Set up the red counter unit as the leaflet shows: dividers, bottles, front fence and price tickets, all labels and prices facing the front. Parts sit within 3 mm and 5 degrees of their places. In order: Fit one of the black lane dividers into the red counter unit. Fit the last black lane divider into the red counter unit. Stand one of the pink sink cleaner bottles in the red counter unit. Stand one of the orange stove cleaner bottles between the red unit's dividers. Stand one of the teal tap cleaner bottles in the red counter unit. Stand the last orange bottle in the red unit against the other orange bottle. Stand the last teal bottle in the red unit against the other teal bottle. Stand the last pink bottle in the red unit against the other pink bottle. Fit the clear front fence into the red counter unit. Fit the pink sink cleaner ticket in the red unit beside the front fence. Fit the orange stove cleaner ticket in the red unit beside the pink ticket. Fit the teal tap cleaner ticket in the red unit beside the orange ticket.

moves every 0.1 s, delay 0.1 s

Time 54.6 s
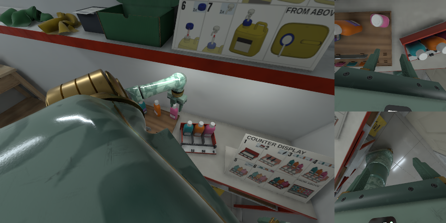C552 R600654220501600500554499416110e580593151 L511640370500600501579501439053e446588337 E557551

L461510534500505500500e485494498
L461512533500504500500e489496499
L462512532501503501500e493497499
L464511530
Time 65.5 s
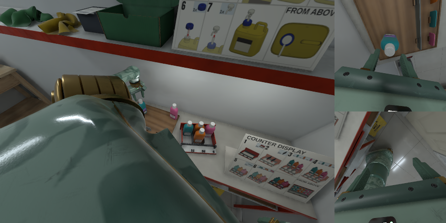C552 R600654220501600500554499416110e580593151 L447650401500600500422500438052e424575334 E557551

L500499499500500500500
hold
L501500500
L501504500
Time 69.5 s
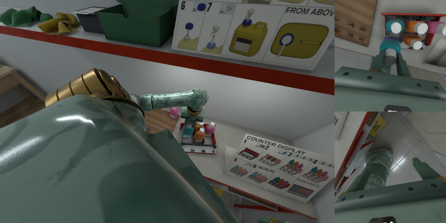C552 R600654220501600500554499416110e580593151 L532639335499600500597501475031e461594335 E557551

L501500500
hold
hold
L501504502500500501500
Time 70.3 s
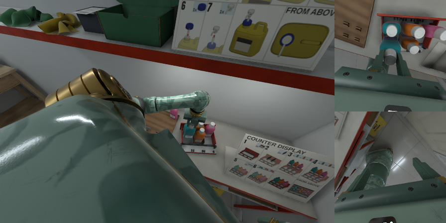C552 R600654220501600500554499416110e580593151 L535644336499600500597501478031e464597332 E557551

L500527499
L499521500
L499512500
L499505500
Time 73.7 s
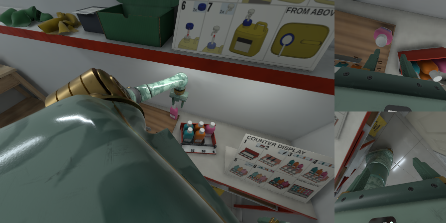C552 R600654220501600500554499416110e580593151 L516648383499600501592501461052e458588340 E557551

L492504515
L496502506
hold
hold
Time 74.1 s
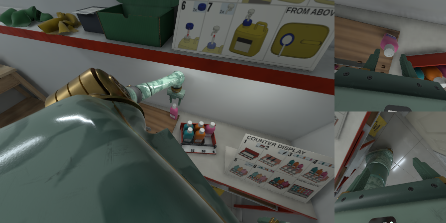C552 R600654220501600500554499416110e580593151 L513650389499600501592501461052e459587341 E557551

hold
L498504500
L497509501
L498515500
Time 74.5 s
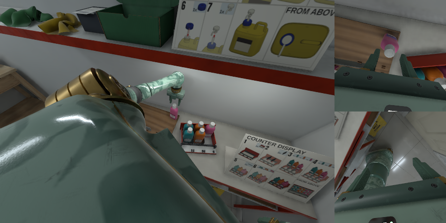C552 R600654220501600500554499416110e580593151 L513651389499600501592501461052e459588341 E557551

L500518499
L500516499
L499511500
L500506500
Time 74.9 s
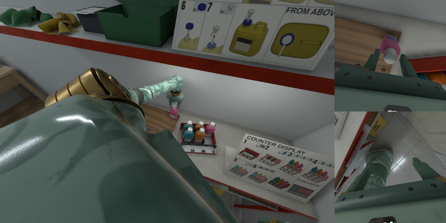C552 R600654220501600500554499416110e580593151 L512658389499600501592501461052e461590339 E557551

L500501499500501499500
hold
L499499500500500500460
L500500500500500500460
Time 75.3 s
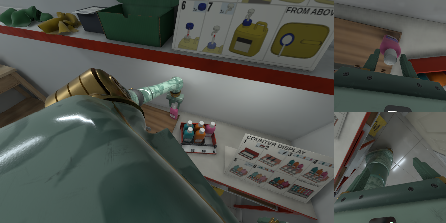C552 R600654220501600500554499416110e580593151 L512659389500600501592501460052e461590339 E557551

L500500500500500500460
hold
L500499500
L500494500
L499487499
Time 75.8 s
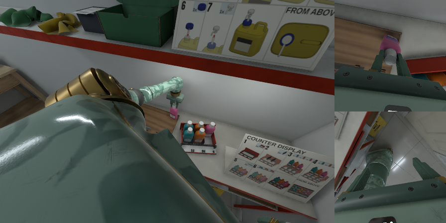C552 R600654220501600500554499416110e580593151 L512659389499600501592501460031e461590339 E557551

L494483492
L487482484
L480482473e463495494
L476483463499499500500
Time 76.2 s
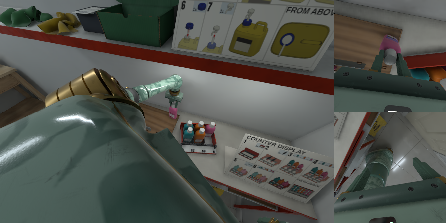C552 R600654220501600500554499416110e580593151 L510653385500600502592501460031e454588339 E557551

L477485456499498500500
L481487452499497500500
L488489449499496500500
L495491448499496501500e480494492
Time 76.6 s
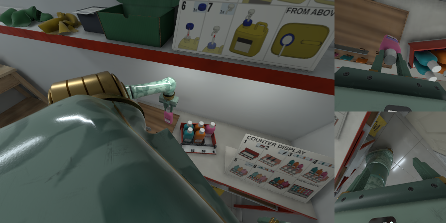C552 R600654220501600500554499416110e580593151 L501647367500600502593501462031e436583336 E557551

L503492449499495501500e491501493
L510493449499495500500e499507494
L517495450499495499500e509513495
L523496452499494500500e518519495
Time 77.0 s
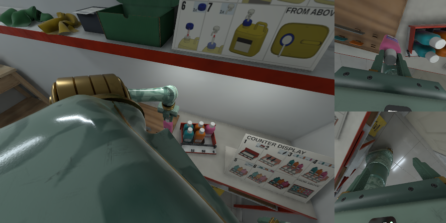C552 R600654220501600500554499416110e580593151 L501643345499600502595501469031e430583333 E557551

L528496455499494500500e527523494
L532496457499495499500e532525492
L534497459500494499500e537525490
L536497461500494500500e542524489
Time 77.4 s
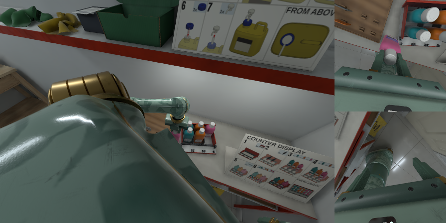C552 R600654220501600500554499416110e580593151 L513642325499600501597501477031e441593330 E557551

L538497464499494500500e545522488
L540498466499493499500
L542498469500493499500
L544497472500494499500
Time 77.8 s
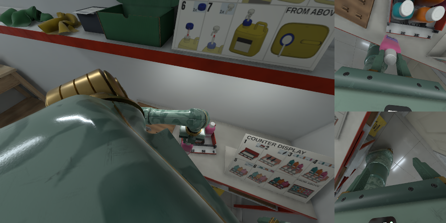C552 R600654220501600500554499416110e580593151 L529642309499600501599501487031e461602324 E557551

L546496477499494499500e549507483
L548496483499494500500e548503481
L548495495500494500500
L545494508500495499500
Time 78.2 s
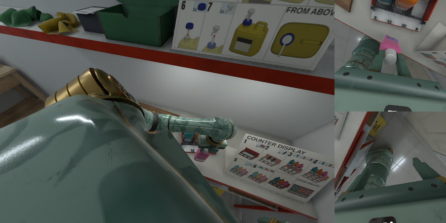C552 R600654220501600500554499416110e580593151 L553641299499600500600501497031e489604316 E557551

L538493524500495499500
L531492537500495499500
L522493547500495499500
L515495550500495499500e509489512
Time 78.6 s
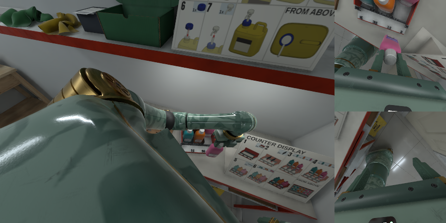C552 R600654220501600500554499416110e580593151 L569638310499600500600501505031e500598319 E557551

L509498550500496499500
L505500545500497499500
L502503533501497499500
L500506519
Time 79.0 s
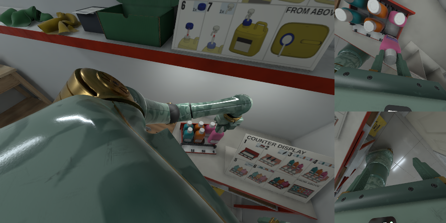C552 R600654220501600500554499416110e580593151 L573638328500600500600500510031e502595323 E557551

L499504509
L498500503500500500500
L498499501
hold
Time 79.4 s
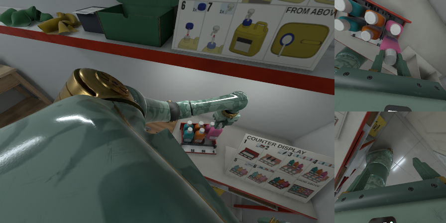C552 R600654220501600500554499416110e580593151 L573639333500600501599500511031e502594324 E557551

L499500501
L498503502500499500500
L497508503
L497517502500499499500
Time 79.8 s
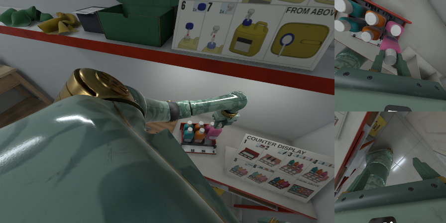C552 R600654220501600500554499416110e580593151 L572640333500600501599500512031e501594324 E557551

L498524501
L499528500
L500526499501500500500
L500520499
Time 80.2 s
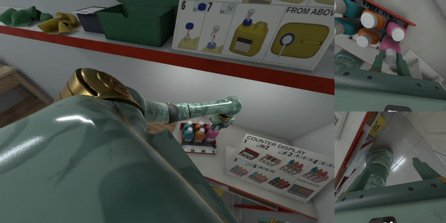C552 R600654220501600500554499416110e580593151 L572650334500600500599500512031e500596322 E557551

L500512499
L500505500
hold
hold
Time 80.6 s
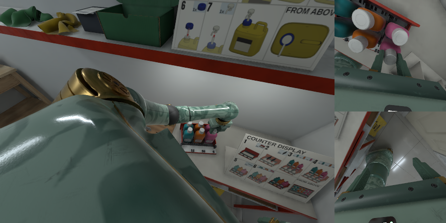C552 R600654220501600500554499416110e580593151 L572657334500600501599500513031e501597321 E557551

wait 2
L499500499
L499501499
L499502499
L500502499500500500510
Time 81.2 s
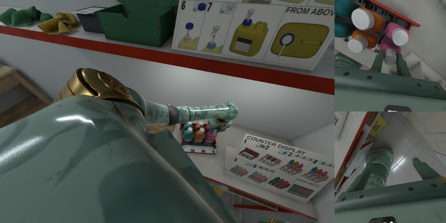C552 R600654220501600500554499416110e580593151 L572657334500600501599500512031e501597321 E557551

L500501500500500500508
hold
hold
L499498500
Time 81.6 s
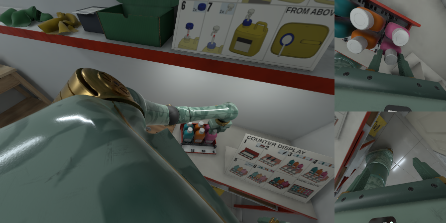C552 R600654220501600500554499416110e580593151 L572658334500600501599500512039e501597321 E557551

L499493500
L499487500
L499479500
L495475501
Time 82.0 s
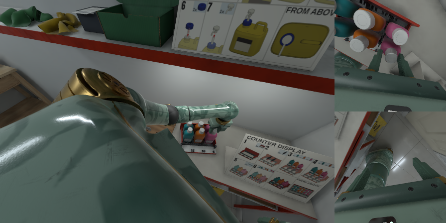C552 R600654220501600500554499416110e580593151 L572655334500600501599500512039e500597321 E557551

L483475504
L469478508
L458484510
L451491512
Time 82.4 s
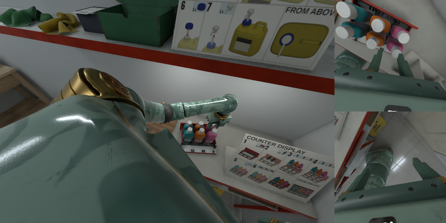C552 R600654220501600500554500416110e580593151 L564644336501600502599499512039e493598325 E557551

L449497513
L448502513499499501487
L448507513499498502500
L448510513501496503500
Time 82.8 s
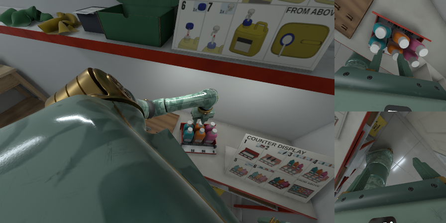C552 R600654220501600500554500416110e580593151 L540643342500600502599499513026e466598331 E557551

L449513513503491506500
L449516514504487509500
L449518514506484512500e473494498
L449518513508481513500e477496496
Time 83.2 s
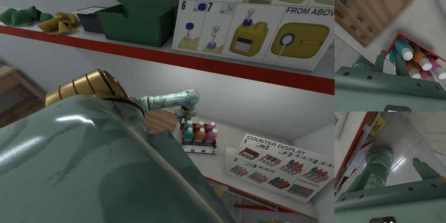C552 R600654220501600500554499416110e580593151 L521648347492600505597506525026e454595332 E557551

L449518512510480513500
L448518513511479513500
L448517512513479513500
L447516511514479513500
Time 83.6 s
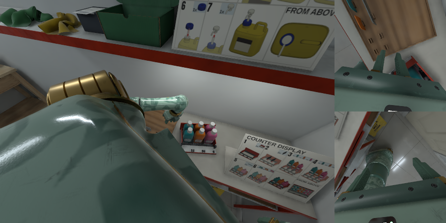C552 R600654220501600500554499416110e580593151 L498656353471595513582518554026e444593331 E557551

L449515511515480511500e485512477
L449515511516481511500e488525458
L448517508516483511500e492524457
L451521507516485510500e495516466
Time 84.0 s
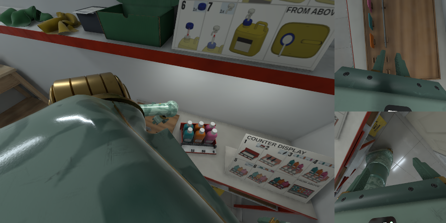C552 R600654220501600500554499416110e580593151 L472664358448582522555513583026e437599317 E557551

L461526507514488508500e501512478
L473529505511492506500e508511485
L486524503508495503500e511510488
L496516501505497502500e511508490
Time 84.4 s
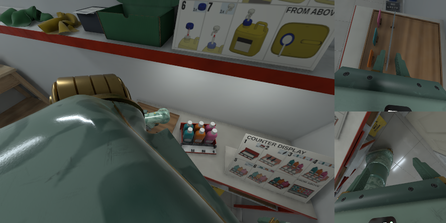C552 R600654220501600500554499416110e580593151 L458674361436572526540503591026e438603311 E557551

L500508499e508505494
L501503499e502502497
hold
hold
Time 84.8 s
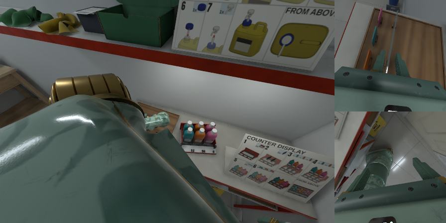C552 R600654220501600500554499416110e580593151 L456678361434570527538500593026e441605308 E557551

L500503501500501499500
L500507501e502501498
L500512501500500499500e507505495
L501516500500500499500e510506494
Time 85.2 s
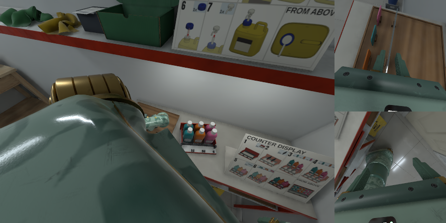C552 R600654220501600500554499416110e580593151 L456680361434570528538499592026e442606308 E557551

L500514500e509505495
L500509500e507503496
L500504500
hold
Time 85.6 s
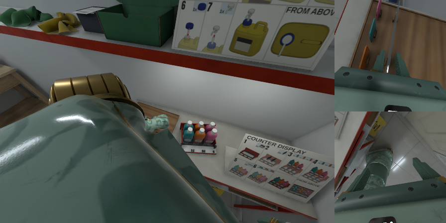C552 R600654220501600500554499416110e580593151 L456686362435571528538499592026e446608306 E557551

hold
L500500500500501500474
hold
hold
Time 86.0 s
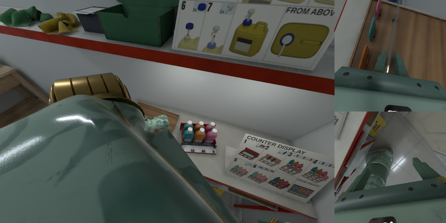C552 R600654220501600500554499416110e580593151 L456686362435571528539499592006e446608306 E557551

hold
hold
hold
L500493500e498501493
L500485500499501499500e496503487
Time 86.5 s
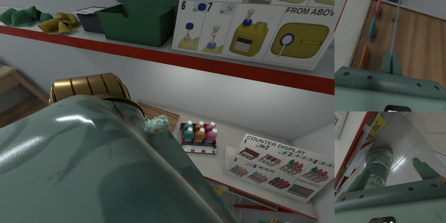C552 R600654220501600500554499416110e580593151 L456686361435571528539499592004e446608306 E557551

L499477499496505498500e489501482
L497470498491510497500e480497484
L491464495485517495500e464488490
L487461492481523493500e452478495
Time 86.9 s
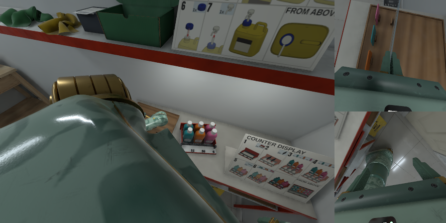C552 R600654220501600500554499416110e580593151 L456677361440575527546504589004e440608299 E557551

L486463487480528492500e447468498
L489468481481530491500e448461500
L495473476482531491500
L501477472484532490500
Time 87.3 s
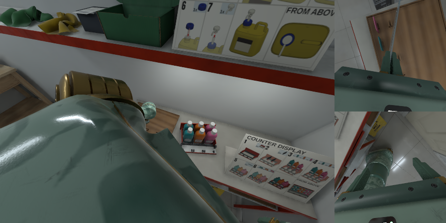C552 R600654220501600500554499416110e580593151 L451661355461589524578518560004e418595297 E557551

L509483470486533489500
L515488468488533489500
L519491468491534488500e486485477
L522493470493535487500e496503459
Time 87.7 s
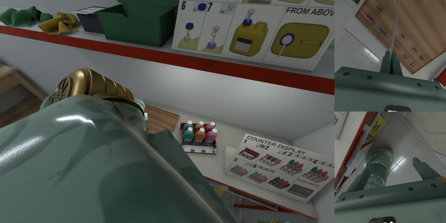C552 R600654220501600500554499416110e580593151 L455653342486597518599512511004e403578296 E557551

L525495471496534487500e504511454
L527496472499534487500e507511457
L528497474501534486500e509509462
L529497476503534485500e504502474
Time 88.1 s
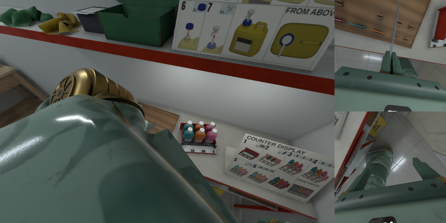C552 R600654220501600500554499416110e580593151 L465651330513598511591493459004e404581278 E557551

L531497477506534484500e498494488
L533498477508533484500e496493498
L536499477510532484500e497496502
L538500479511531483500e500500506
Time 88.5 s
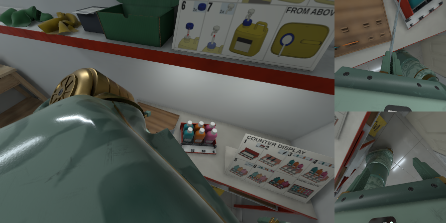C552 R600654220501600500554499416110e580593151 L479650319540592505556480419004e404580271 E557551

L543502482513530483500e503507511
L548503485515528483500e507514516
L551506492514523485500e515523519
L552509499511516489500e523530522
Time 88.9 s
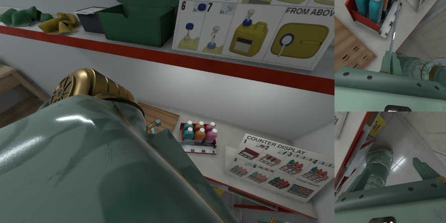C552 R600654220501600500554499416110e580593151 L498651311562578499510490401004e406583275 E557551

L551512508506509494500e530533525
L549515515
L545521520
L540525523500500500500
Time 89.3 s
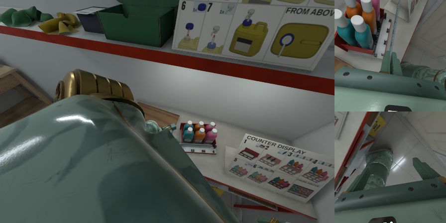C552 R600654220501600500554499416110e580593151 L523657315570571496494500400004e424601287 E557551

L531530522e537521518
L523533518e532516513
L512528510e521509508
L503519505e511504504
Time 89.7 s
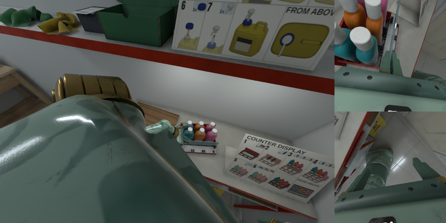C552 R600654220501600500554499416110e580593151 L535669323570571496494500400004e435607292 E557551

L500510501
hold
hold
hold
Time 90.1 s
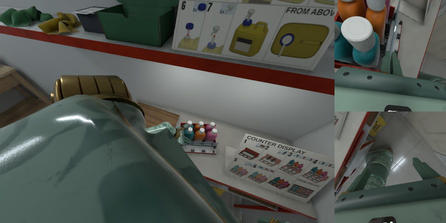C552 R600654220501600500554499416110e580593151 L536674324570571496495500400004e438608293 E557551

L500500501
L500501502501501501500
L500502502501502502500
L500503501
L500505500
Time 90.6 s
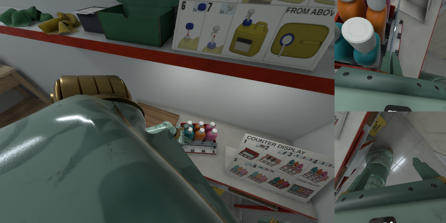C552 R600654220501600500554499416110e580593151 L536675325569572496493501400004e439608294 E557551

L500506500
L500505500
L500505500
L500506500
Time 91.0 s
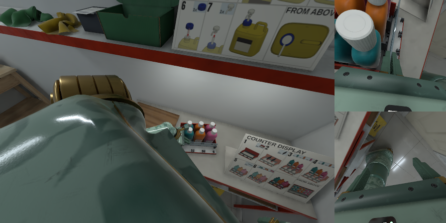C552 R600654220501600500554499416110e580593151 L536677325569573496493501400004e440609295 E557551

L500505500
L500505500
L499505500
L499505500500500499500
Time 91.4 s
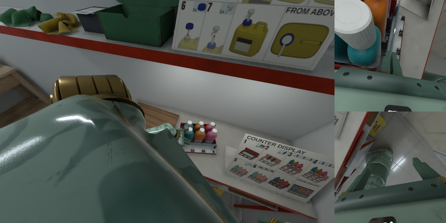C552 R600654220501600500554499416110e580593151 L536680325569573496493501400004e441609295 E557551

L499505500
L500505500
L500505499
L500505499
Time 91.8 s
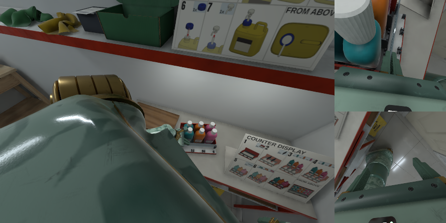C552 R600654220501600500554499416110e580593151 L536682325569572496493501400004e442609296 E557551

L500505500
L499505500
L499504500500500499500
L499502500500500500500
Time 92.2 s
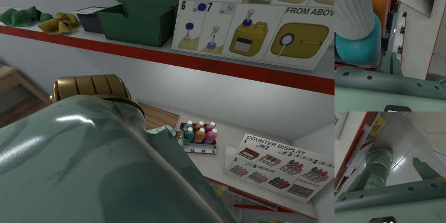C552 R600654220501600500554499416110e580593151 L536684325570571496493501400004e443610296 E557551

hold
hold
L500500500
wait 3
L500500500500500500510
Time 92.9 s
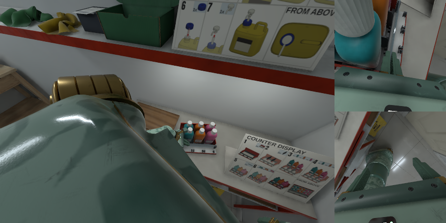C552 R600654220501600500554499416110e580593151 L536685325570572496493501400004e443610296 E557551

L500500500500500500509
hold
hold
L500498500
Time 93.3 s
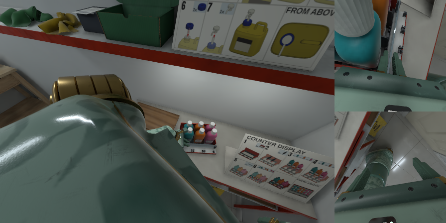C552 R600654220501600500554499416110e580593151 L536685325570572496493501400013e443610296 E557551

L499493500
L498489499
L497486498
L493485496500500501500
